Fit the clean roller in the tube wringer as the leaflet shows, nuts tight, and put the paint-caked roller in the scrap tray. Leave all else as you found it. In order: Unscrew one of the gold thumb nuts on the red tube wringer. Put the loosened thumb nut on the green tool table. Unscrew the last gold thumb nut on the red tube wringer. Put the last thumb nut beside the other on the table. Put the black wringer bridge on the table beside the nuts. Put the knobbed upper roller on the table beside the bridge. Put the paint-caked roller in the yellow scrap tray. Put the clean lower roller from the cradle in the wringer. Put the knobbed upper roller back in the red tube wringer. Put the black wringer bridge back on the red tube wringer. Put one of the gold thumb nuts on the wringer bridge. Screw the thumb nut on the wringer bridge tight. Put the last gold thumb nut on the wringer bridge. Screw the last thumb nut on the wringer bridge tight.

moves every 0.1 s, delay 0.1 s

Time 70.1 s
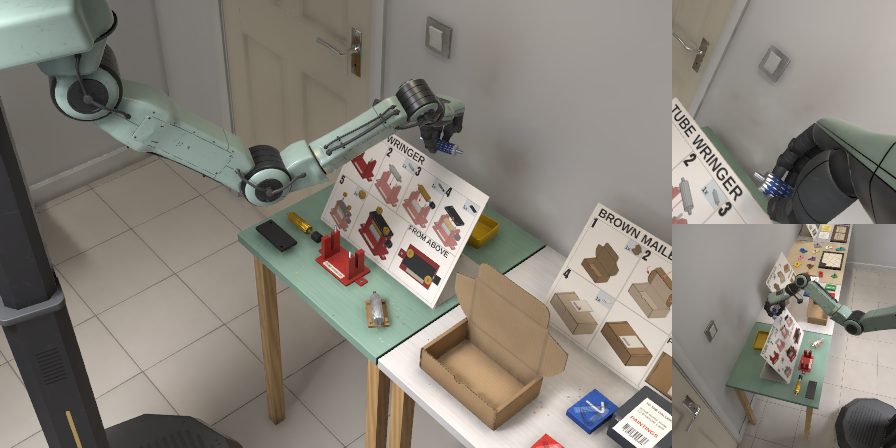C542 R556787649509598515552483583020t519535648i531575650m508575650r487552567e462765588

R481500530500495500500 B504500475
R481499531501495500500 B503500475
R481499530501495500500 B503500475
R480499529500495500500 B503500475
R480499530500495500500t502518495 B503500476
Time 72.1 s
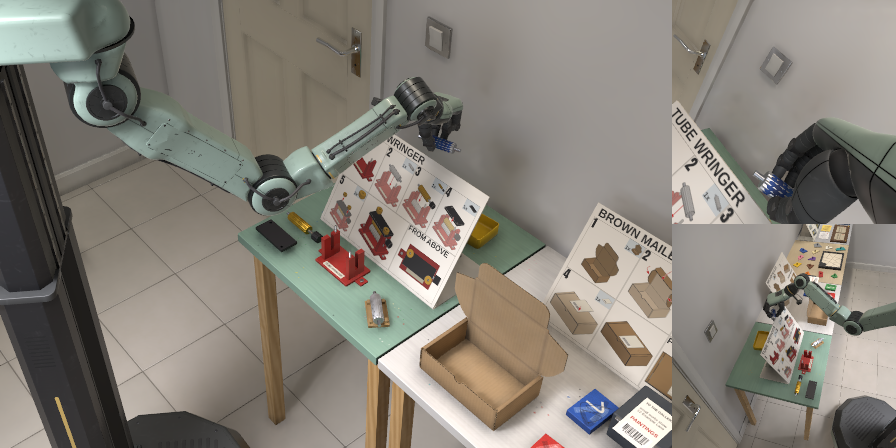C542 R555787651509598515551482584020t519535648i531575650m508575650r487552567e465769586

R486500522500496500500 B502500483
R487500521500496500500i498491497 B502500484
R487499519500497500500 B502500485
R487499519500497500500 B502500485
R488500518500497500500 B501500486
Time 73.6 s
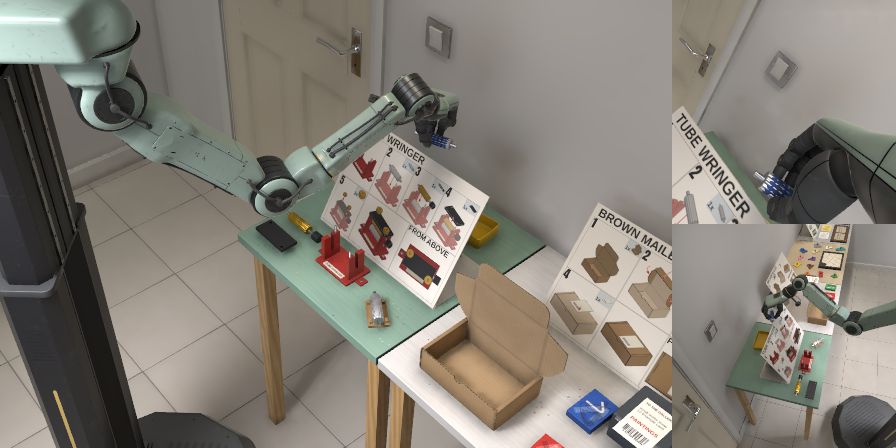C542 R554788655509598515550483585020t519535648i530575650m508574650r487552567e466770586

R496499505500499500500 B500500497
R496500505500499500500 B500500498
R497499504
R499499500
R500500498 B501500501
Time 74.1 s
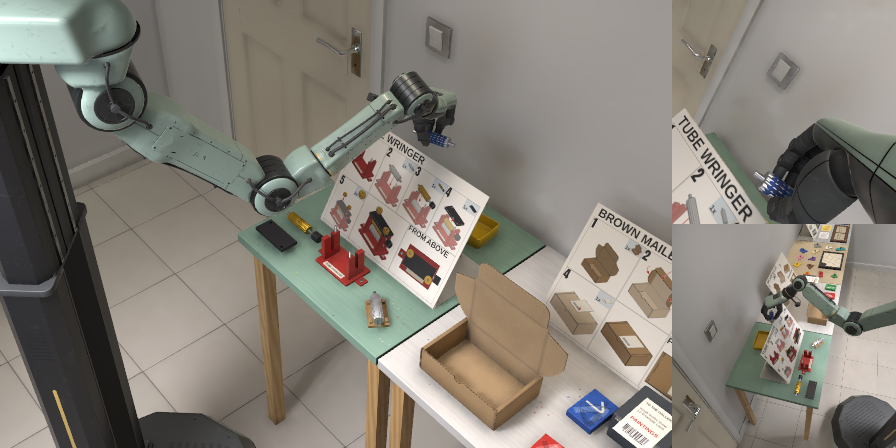C542 R553787656509598515549483585020t519535648i530575650m508574650r487552567e465770586

R499500497 B502500502
R498499497 B503500504
R498499497 B503500506
R498500497500501500500 B504500507
R498500495 B505500508
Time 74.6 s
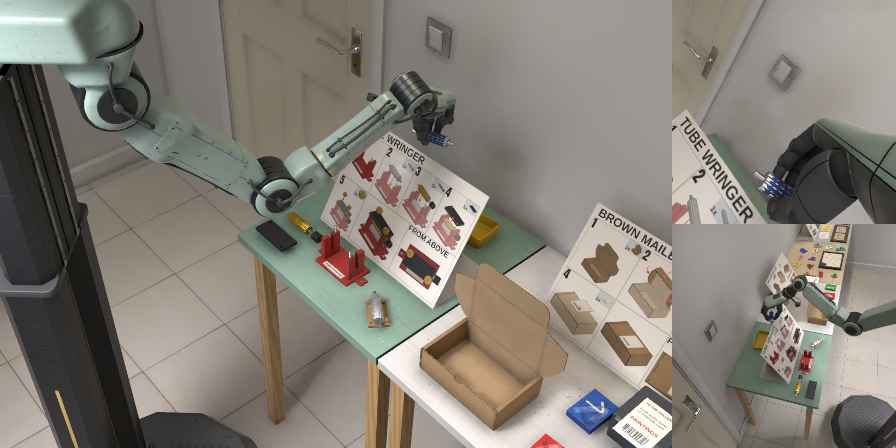C542 R552787657509598515548482586020t519535648i530575650m508574650r487552567e465771587

R499500492500501500500 B505500510
R499500490500502500500 B506500511
R499500489 B507500512
R500499488500502500500 B508500512
R500500486500502500500 B508500514
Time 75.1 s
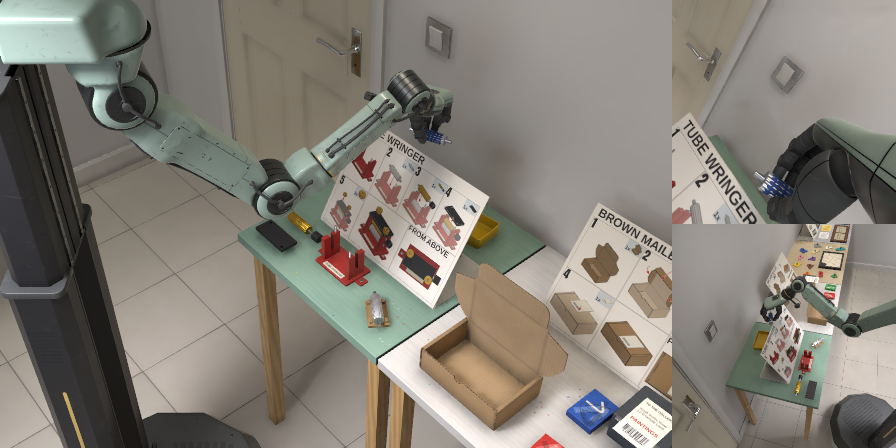C542 R551787659509598516547482586020t519535648i530575650m508574650r487552567e466773587

R499500485500503500500 B509500515
R499499484500503500500 B510500516
R500499483499503500500 B510500517
R500500482499503501500 B510500518
R500500481500503500500 B511500519
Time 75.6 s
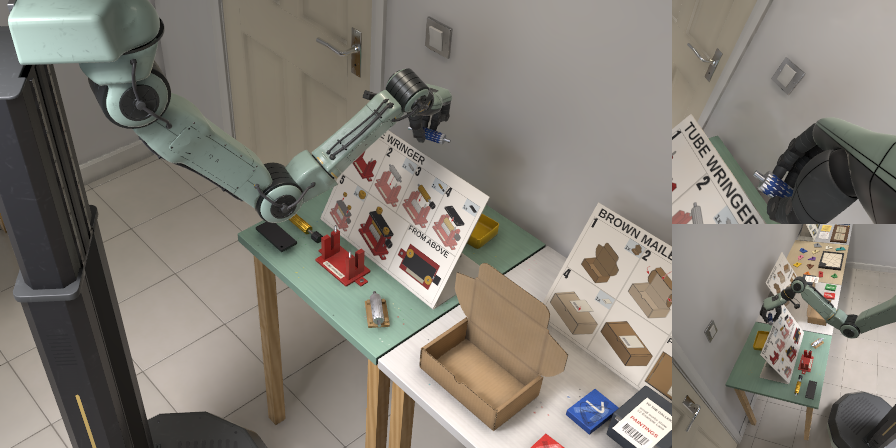C542 R550787660508598515547483587020t519535648i530575650m508574650r487552567e467776588

R500500479500503500500 B512500520
R500500478500504500500 B513500521
R501500477500504500500 B513500521
R502500476499504500500 B513500522
R501500476499504501500 B513500523
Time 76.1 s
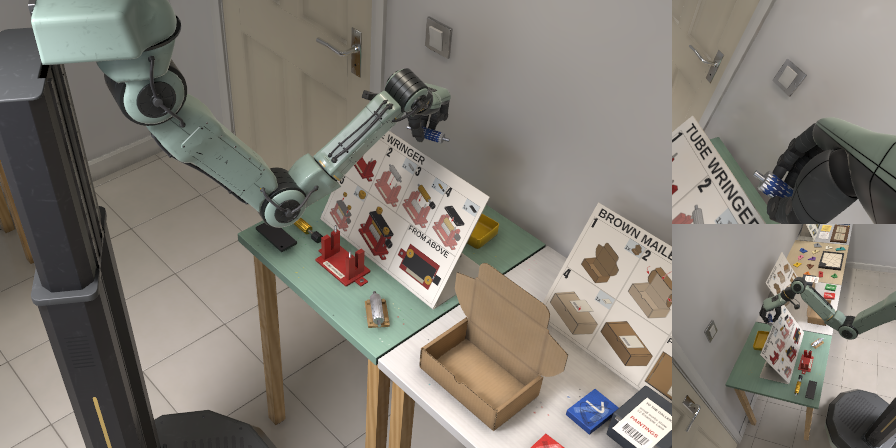C542 R550788660509598516546482587020t519535648i530575650m508574650r487552567e469780589

R500499475500504501500 B514500523
R501499474500504500500t500518495 B514500523
R502500473500505500500 B514500524
R501500474499505500500 B514500525
R501500473499504500500 B515500525
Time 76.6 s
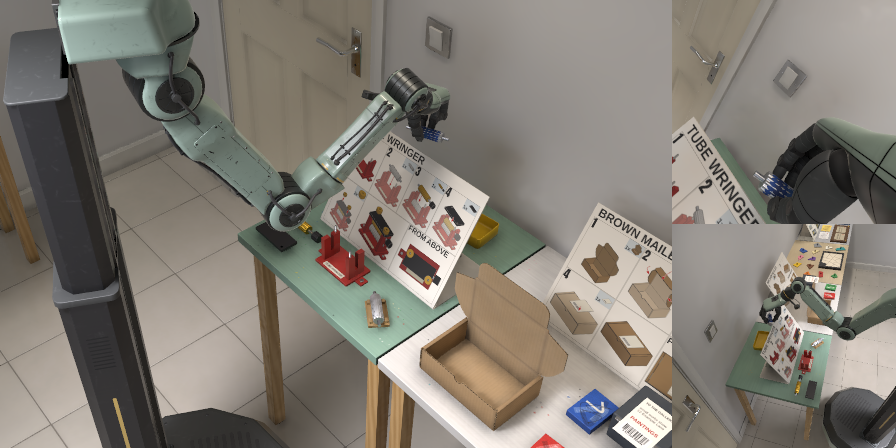C542 R549788661508598516546482587020t519535648i530574649m508575650r487552567e471783589

R501499473500504500500 B515500525
R502500472500505500500 B515500525
R502500471499505500500 B515500525
R502500471499505501500 B515500525
R502500472500505501500 B514500525
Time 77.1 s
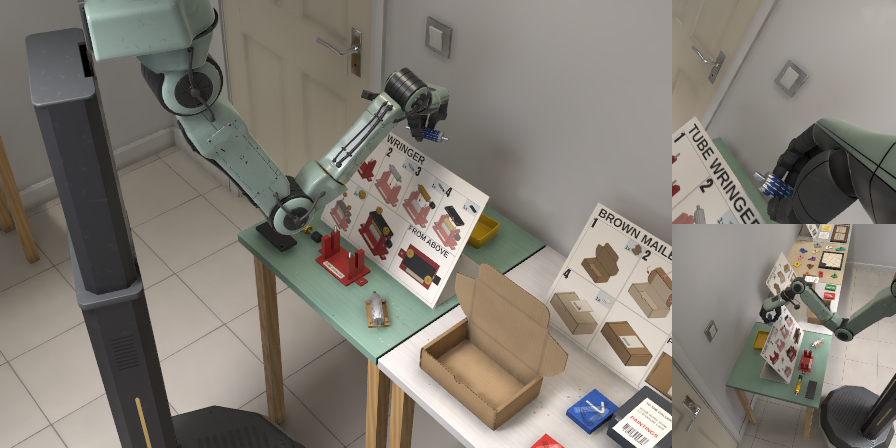C542 R549788661508598516546482587020t519535648i530574649m508575650r487552567e473787591

R502499472500505500500 B514500525
R502500472499505500500 B514500524
R503500472499505500500 B515500524
R503500473499505500500 B514500523
R503500474500504500500 B514500523
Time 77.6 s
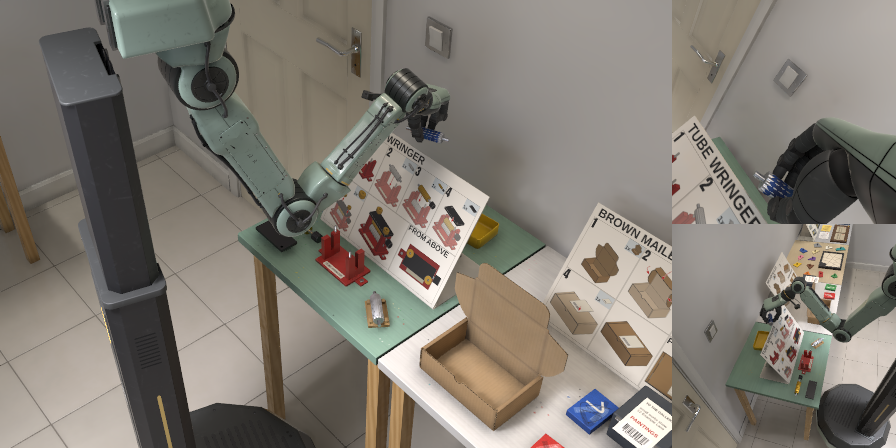C542 R549788660508598516546482587020t519535648i530574649m508575650r487552567e475789592

R502499473500504500500 B513500522
R502499474499505500500 B513500522
R502500475499505500500 B512500521
R502500476500504500500 B512500520
R503500476500504500500 B512500519
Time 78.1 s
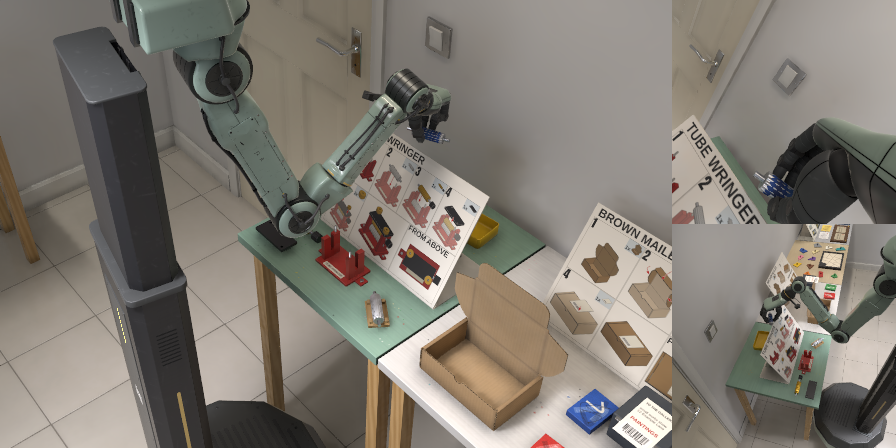C542 R550788659508598516546482587020t519535648i530574649m508575650r487552567e475791593

R503499477499504500500 B511500519
R502500479499504500500 B510500518
R502500480500504500500 B510500516
R502500480500503500500 B510500515
R503499481499503500500 B509500515
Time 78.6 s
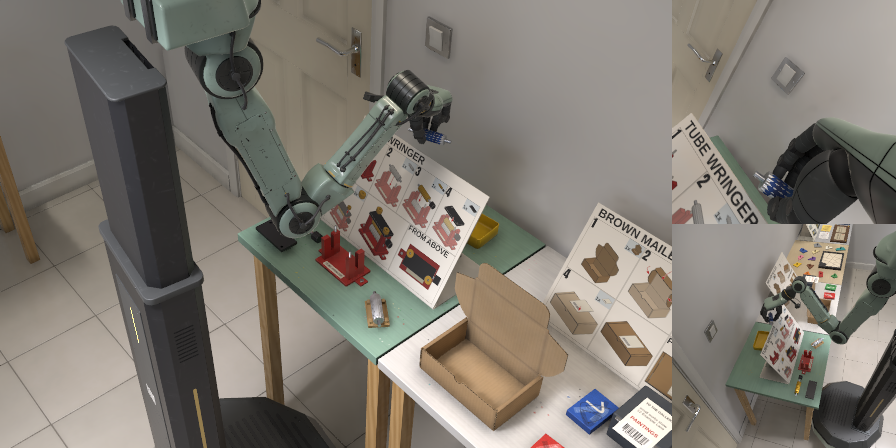C542 R551787658509598516547482586020t519535648i530574649m508575650r487552567e476793595

R503500483499503500500 B508500514
R502500484500503500500 B507500512
R502499485500503500500 B507500510
R502499486499503500500 B506500509
R502500488 B505500508
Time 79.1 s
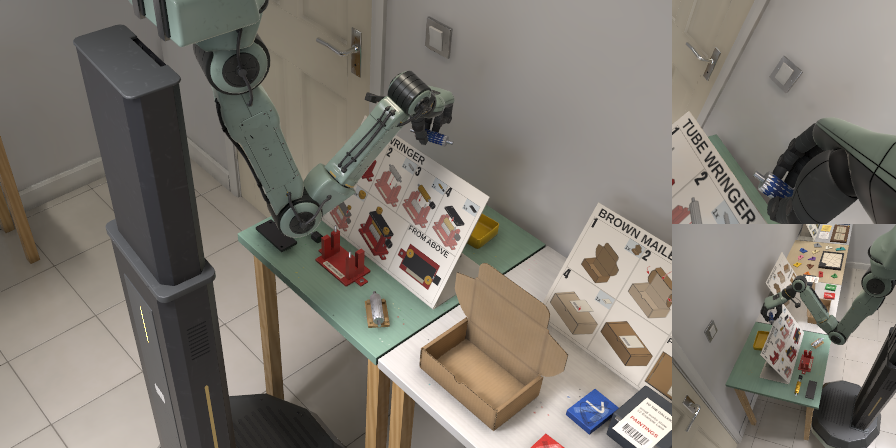C542 R552787657509598515548482586020t519535648i530574649m508575650r487552567e477793596

R502500490500502500500 B504500507
R502499491500502500500 B504500506
R501499492 B503500504
R501499494500501500500 B502500503
R502500496t502518495
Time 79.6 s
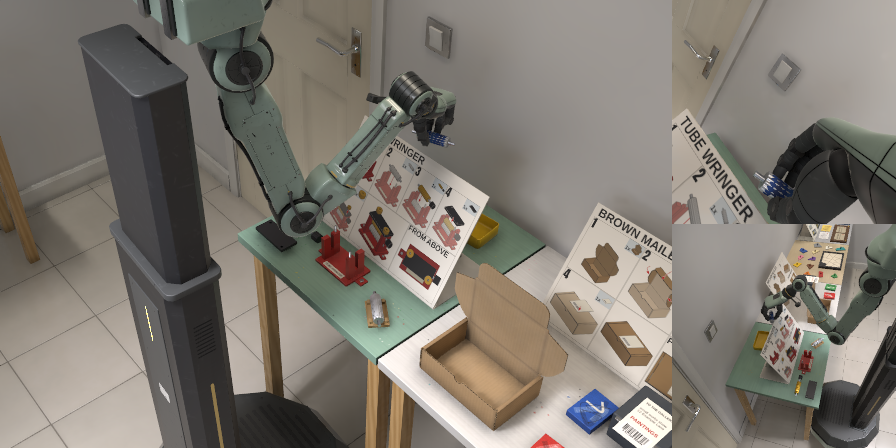C542 R552787656509598515548482586020t519535648i530574649m508575650r487552567e477794597

R502500497500501500500
R501499497
R501499498
hold
R500500500
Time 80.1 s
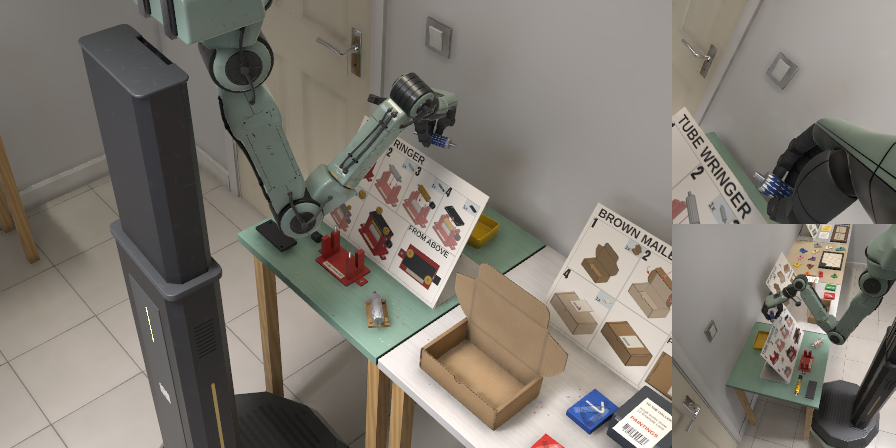C542 R553787655509598515549482585020t519535648i530574649m508574650r487552567e478794596

hold
hold
R510501506499499502500
R522502512497497503500
R531504517496496504500
R535507519496495506500
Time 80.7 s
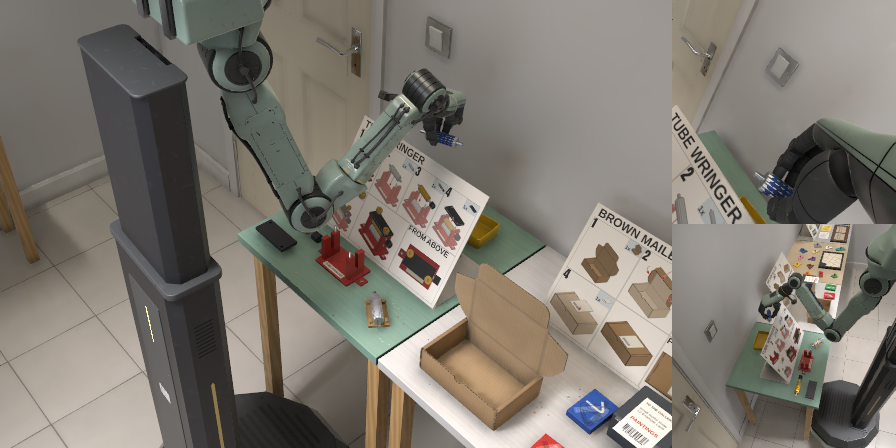C542 R559788658505599513547486587020t519535648i530574649m508574650r487552567e483792599

R534514518495494507500
R529522515494493507500
R521532510493492508500
R513538506493492508500
R509541503494493507500
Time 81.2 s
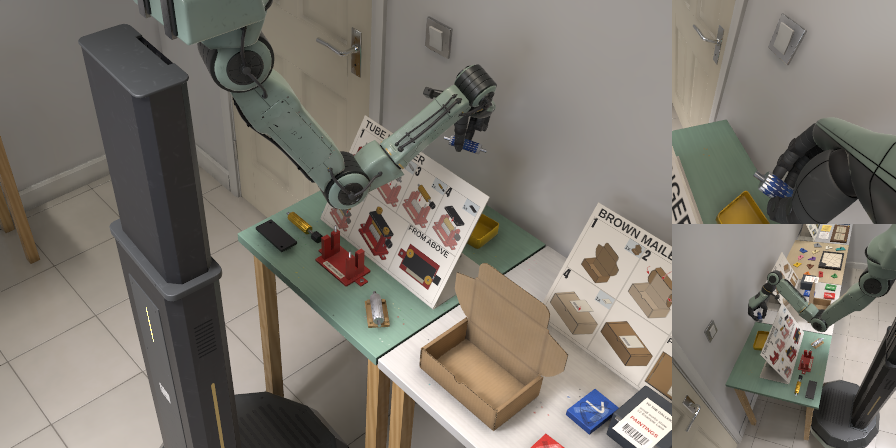C542 R574803666487599499534505594020t519535648i530574649m508574650r487552567e504782608

R508543502494493507500
R506543502494493507500
R505542502494493507500
R504542502495494506500
R503542501496496504500
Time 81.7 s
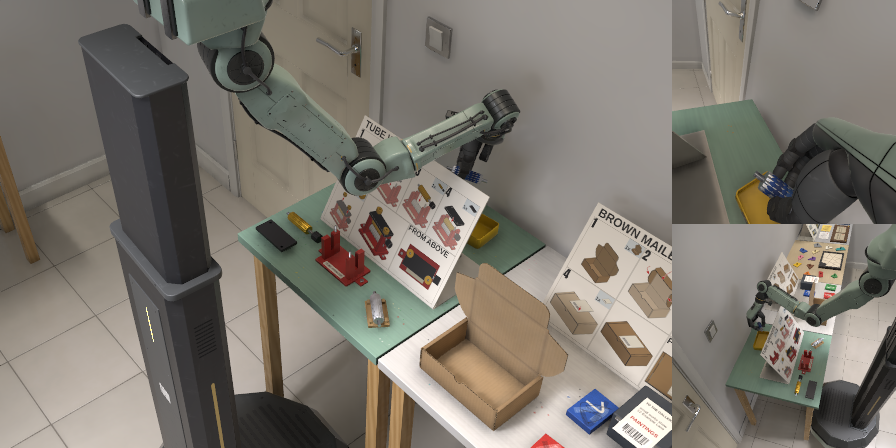C542 R577827667474595485520520596020t519535648i530574649m508574650r487552567e512775612

R501539501497496503500
R500534501497497503500
R500527500498498502500
R500520500499498501500
R500511500
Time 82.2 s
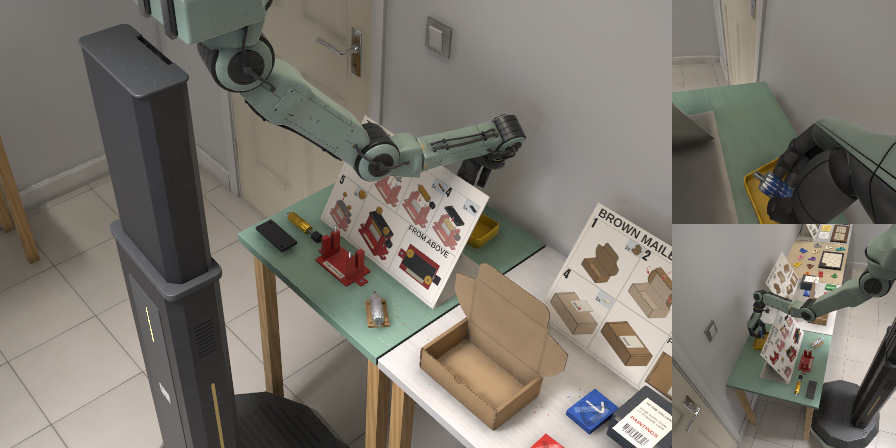C542 R577844667469593479513526596020t519535648i530574649m508574650r487552567e518770615

hold
hold
hold
R501507501500501499500
R503515502500502499500
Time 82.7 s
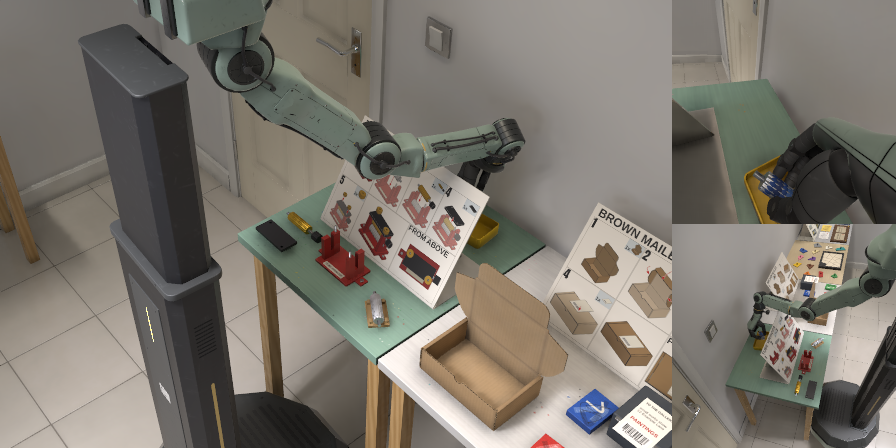C542 R577846667470593479513526596020t519535648i530574649m508574650r487552567e518769616

R502518502500502500500
R502516501
R502513501
R501511500
R500511500
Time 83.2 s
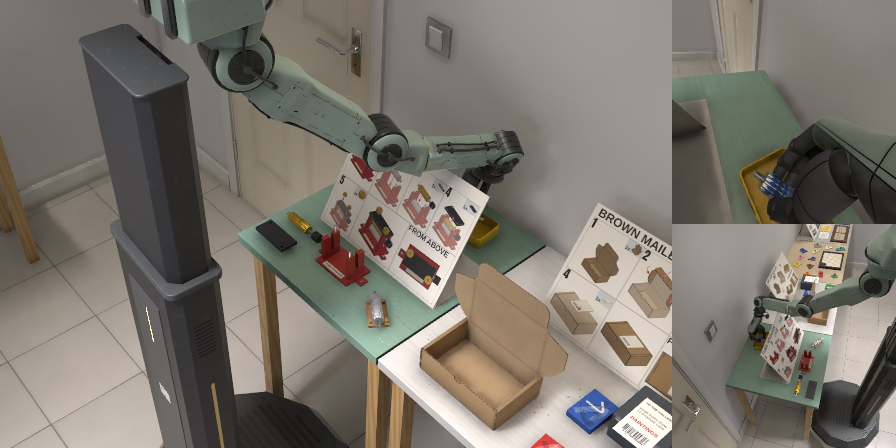C542 R578854667469593479515526595020t519535648i530574649m508574650r487552567e522766617

R500511500
R500510501
R501508501
R500505500
hold
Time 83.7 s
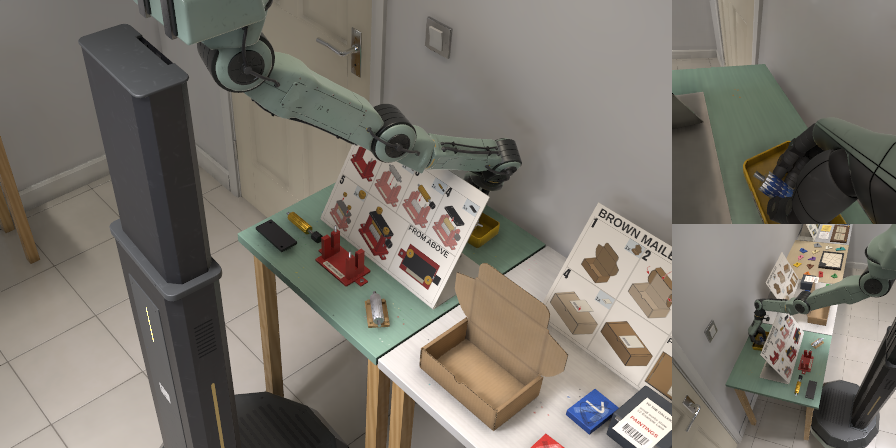C542 R578859668469593479515526595020t519535648i530574649m508574650r487552567e526761619

hold
hold
R500500500500501500500t501509498i500496499m500495499
R500499499t500499500i500499500m500499500
Ri500501500m500501500
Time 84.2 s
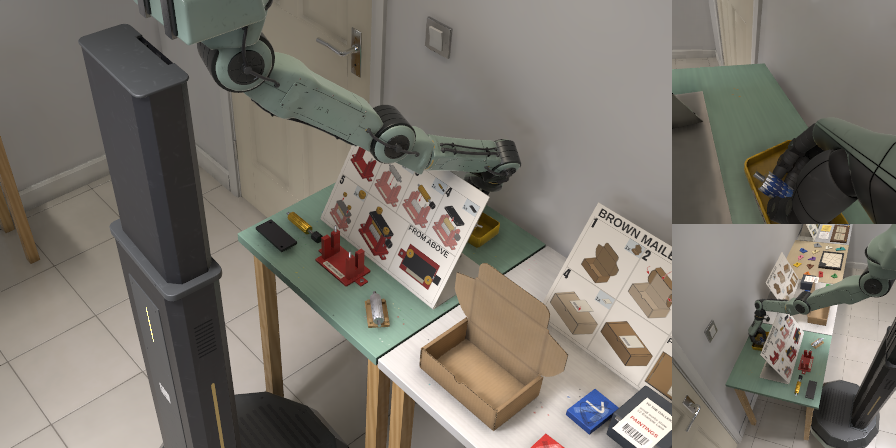C542 R578860667469593480516526595022t519534649i531575650m508575650r487552567e525762618

R500498499
Rt500500499i500502500m500501500
R499497499t500497500i500504500m500505500r500499503
R499492499i500505500m500506500r500497507
R500486500i500505501r500497508
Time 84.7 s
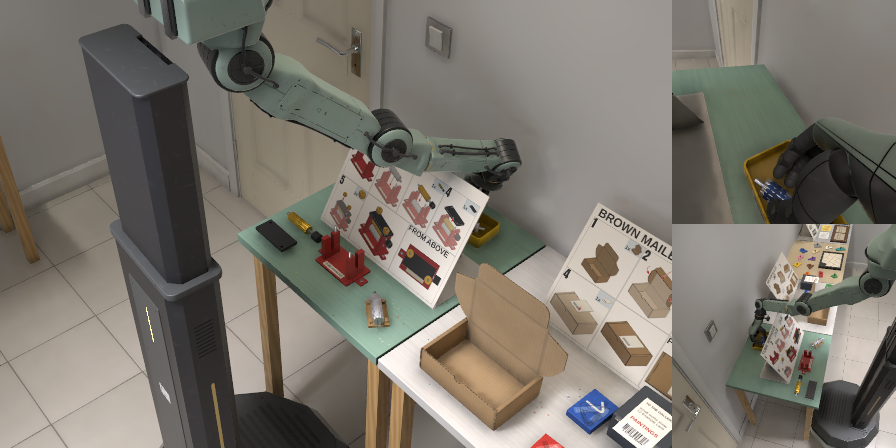C542 R578858667469593480516526595026t519532648i530578650m508578650r487551569e524763618

R500479500i500503500r500498508
R500474500m500501500r500499506
R500473500r500500504
R500476500
R499486500
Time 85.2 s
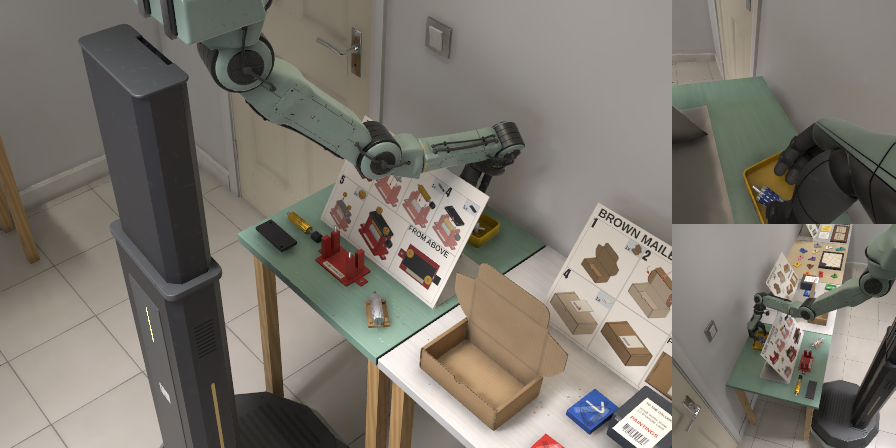C542 R578846667470593480516526595032t519530649i530581650m508582650r487548579e518769615

hold
hold
hold
R501486500500502500500t501498500i500502500m500502500
R500472500500504499500t501496500i500504500m500504500
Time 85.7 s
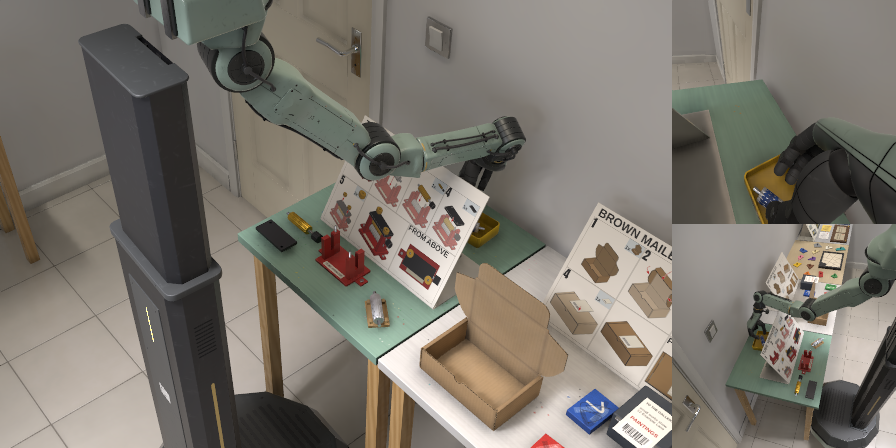C542 R578841667469593480517526595032t519530649i530582650m508582650r487549579e517771615

R499462499499506498500
R498457498499508498500t500498500
R499455497500512497500
R499459494499515496500
R499463492499516496500
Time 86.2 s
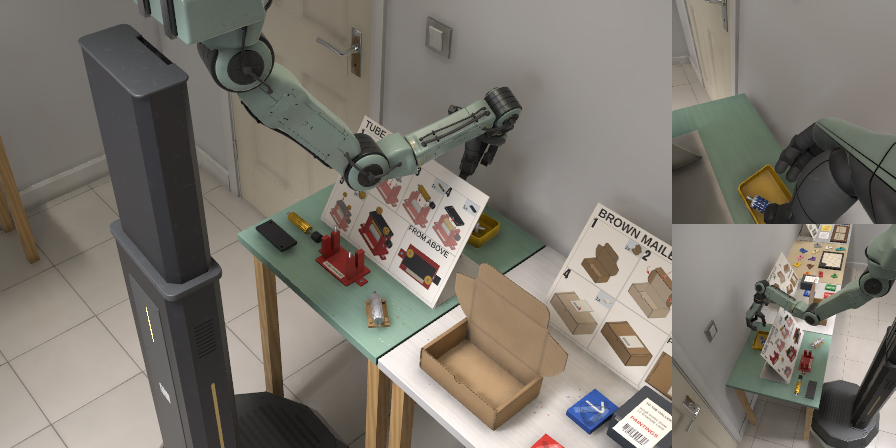C542 R578819666472595485537525590039t520527649i530585650m508586650r487549579e510777612

R498465492499517496500
R498467492499518496500
R499467492499518495500
R499469491499517495500
R499471489499517495500
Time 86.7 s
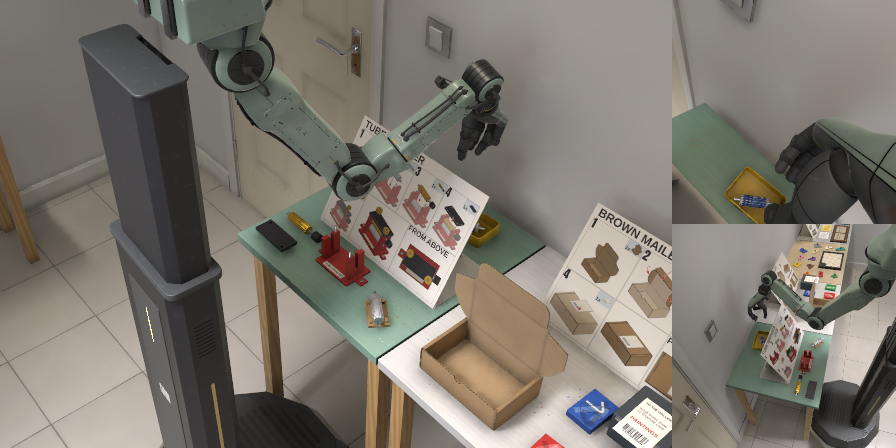C542 R578800661478597493566520572039t520527649i530585650m508586650r487549579e505781610

R499477484499518495500
R499483478499517495500
R499489473499517495500
R499493469499518496500
R499494468499518496500
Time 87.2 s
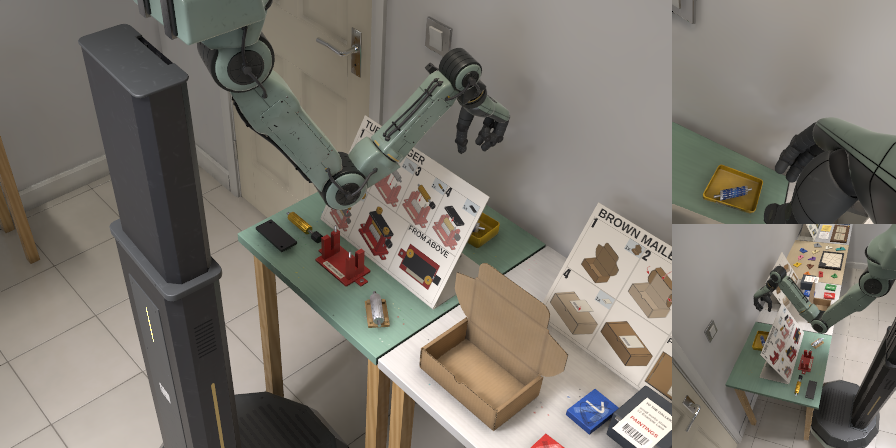C542 R578791649487599499588512545039t520527649i530585650m508586650r487549579e499785606

R500495468499517495500
R500495468499517495500
R499495469498517495500
R499495473498515495500
R500496476499513496500
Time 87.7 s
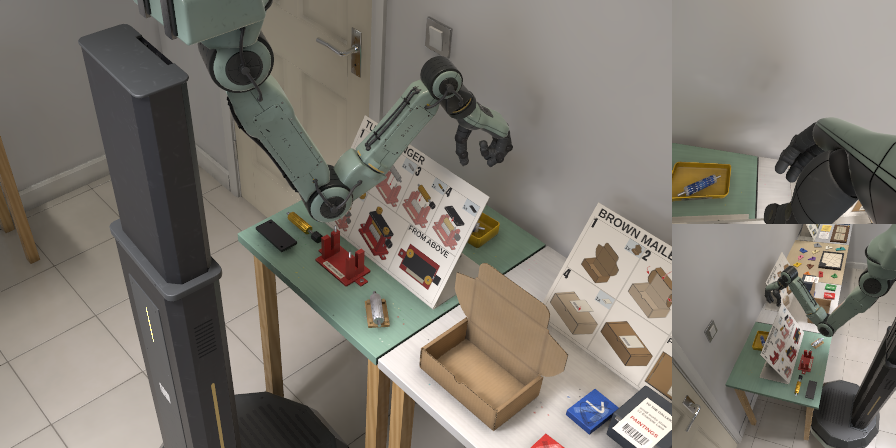C542 R578788632497600501599503515039t520527649i530585650m508586650r487549579e492789602

R500498481499510497500
R500498486499508498500
R500499492
hold
hold
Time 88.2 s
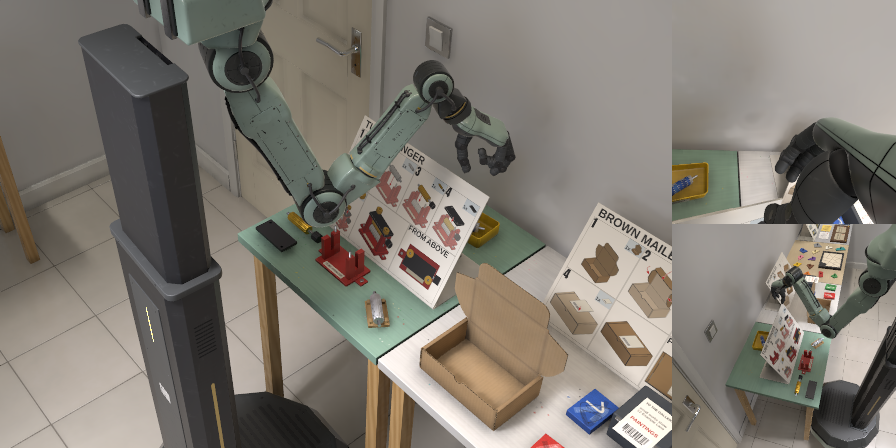C542 R578787626500600500600500503039t520527649i530585650m508586650r487549579e490790600

hold
B495500500
B486500500
B476500500
B467500500
B458500500
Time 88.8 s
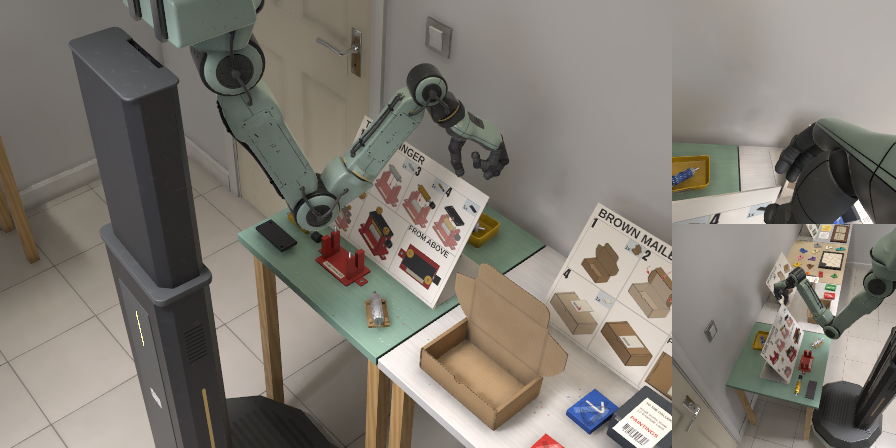C542 R571788620499600500600501503039t520527649i530585650m508586650r487549579e482790595

B451500499
B446500499
B443500500
B442500500
B442500500
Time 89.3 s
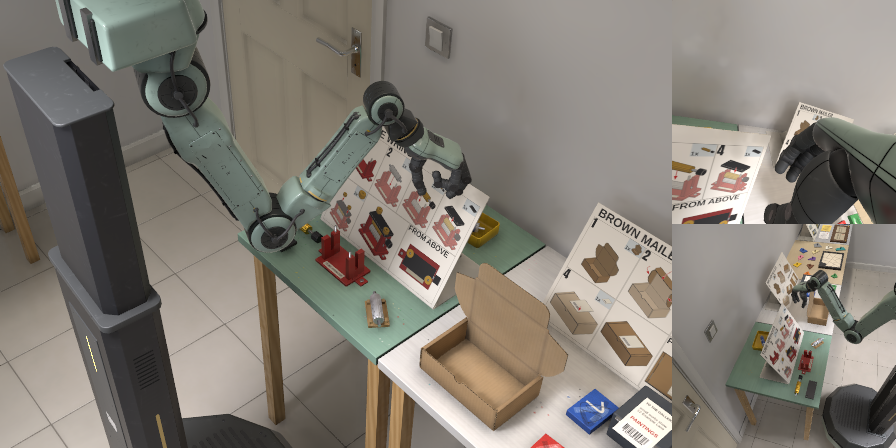C542 R547787602500600500600500503039t520527649i530585650m508586650r487549579e459790577

B445500500
B450500500
B456500500
B464500500
B474500500
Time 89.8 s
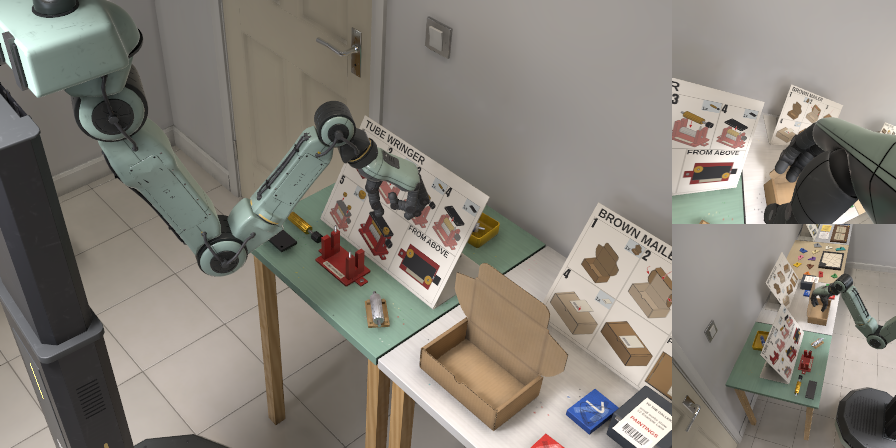C542 R526787586500600500600500503039t520527649i530585650m508586650r487549579e438790561

B484500500
hold
hold
hold
hold
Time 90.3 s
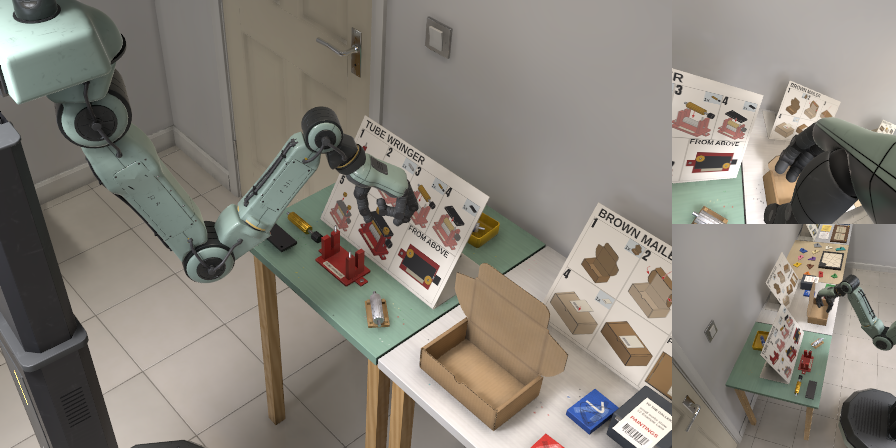C542 R523788584500600500600500503039t520527649i530585650m508586650r487549579e435790558

hold
hold
hold
R501500501
hold
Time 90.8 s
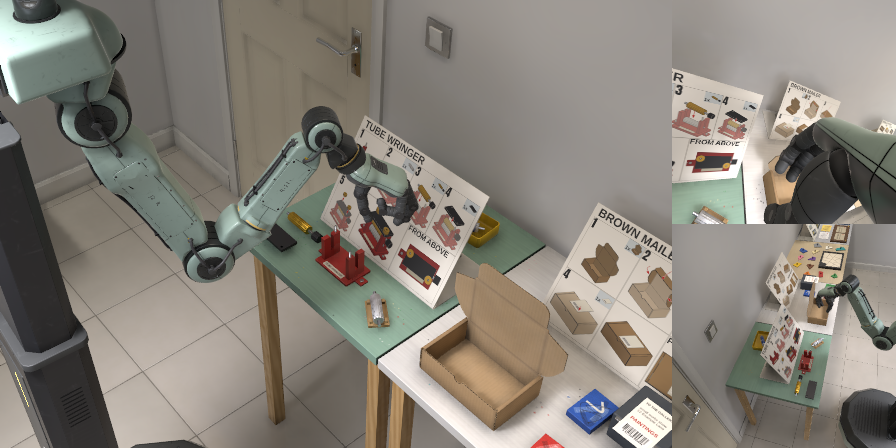C542 R523787584500600500600500503039t520527649i530585650m508586650r487549579e435790559

hold
R499509501500498500500
R499520502500497499500
R500533501
R500543500
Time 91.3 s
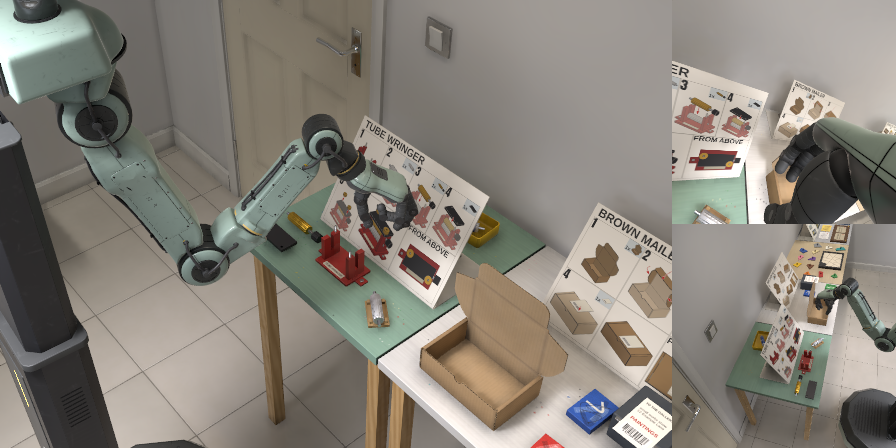C542 R523793585500600500600500506039t520527649i530585650m508586650r487549579e432791558

R499550500
R499553500
R500554500
R500554500
R500554500
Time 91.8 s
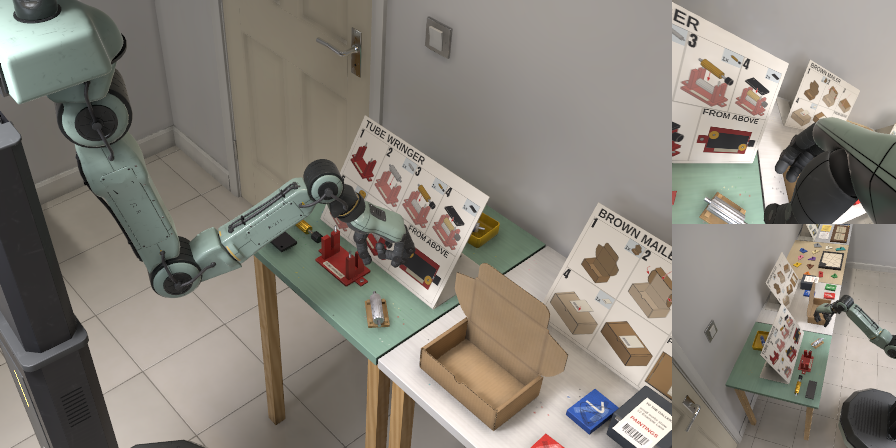C542 R523824585500600500600500506040t520527649i530585650m508586650r487549579e417795552

R500552500
R500546500
R499540500
R500531500
R500523500
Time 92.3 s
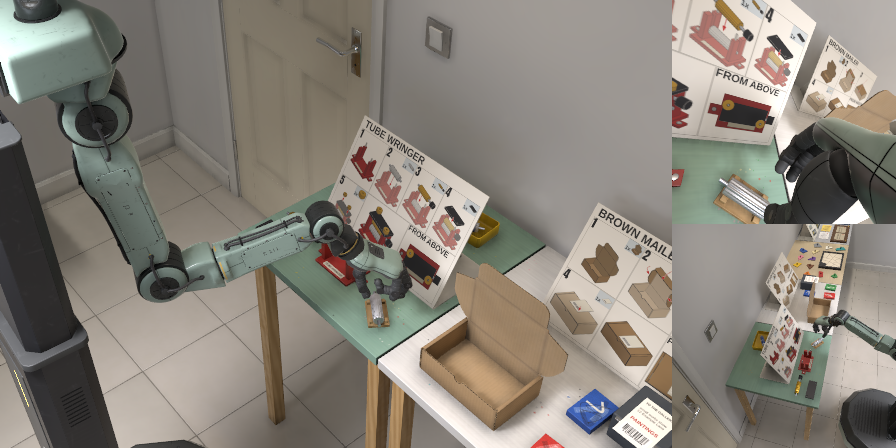C542 R523848585500600500600500506040t520527649i530585650m508586650r487549579e412796551

R500513500
hold
hold
hold
R499506508t500501500i500501500
R498513516500499500500t500506499i500499500m500497499r500500499
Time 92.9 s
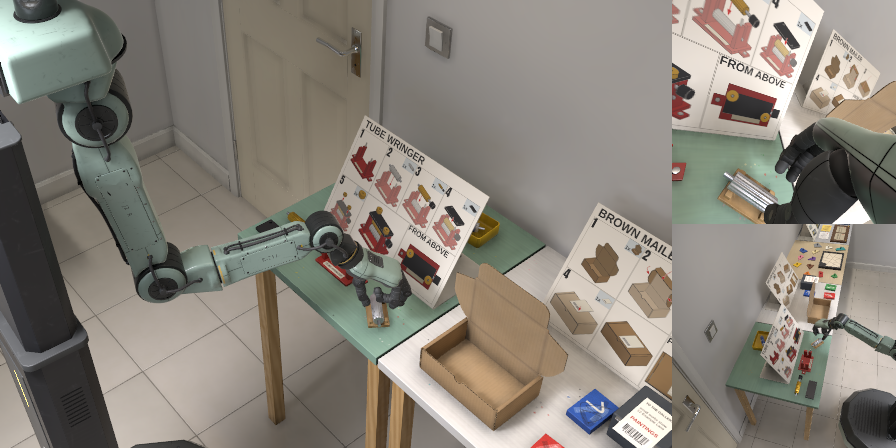C542 R523851585500600500600500506040t520527649i530585650m508586650r487549579e412796551

R499517516t500501500i500500501m500499500r500500501
R500517510t500503500i500499500m500498500r500500501
R500517505t500498500i500499500m500500501r500500501
R499516501t500499500
R499510500
